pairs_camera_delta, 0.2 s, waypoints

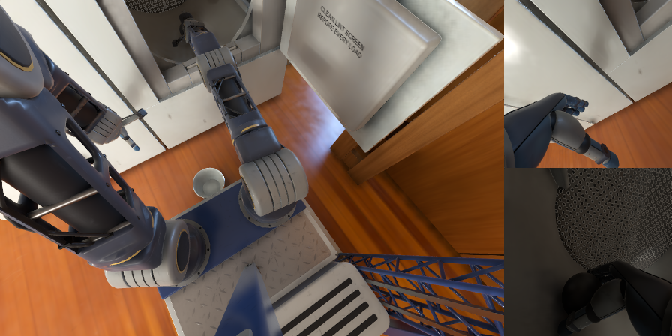R -294 -621 939, -19 -12 98, -32 -93 -17, 81, tips 13 -9 104, 18 87 105, 3 88 105, -10 88 102. L -380 -87 631, 6 41 91, 76 58 -31, 81, tips 13 10 103, 18 -89 104, 3 -89 105, -11 -90 102. Camera 975, 0 -36 -93

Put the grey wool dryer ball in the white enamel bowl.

R: position x=+0 y=+0 z=+0 grip=-20 thumb thumb_x=+0 thumb_y=+13 thumb_z=+1 index index_x=+0 index_y=-13 index_z=+1 middle middle_x=+0 middle_y=-12 middle_z=+0 ring ring_x=+0 ring_y=-12 ring_z=+0 | L: position x=+0 y=+0 z=+0
